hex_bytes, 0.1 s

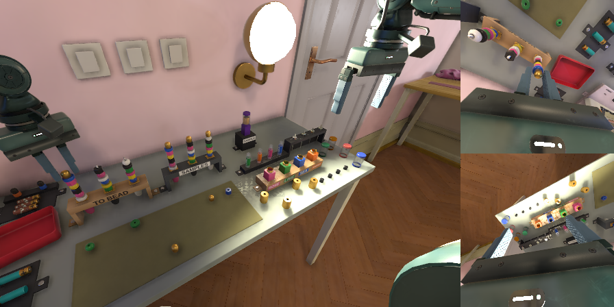R 303 176 436, 0 100 0, -96 0 -30, 110. L -374 289 326, 0 100 1, -66 1 -75, 23. Base. Camera 1208, 0 59 81, 100 0 0

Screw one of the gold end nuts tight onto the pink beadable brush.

800800800800800800000800800800800800800FF6800800800
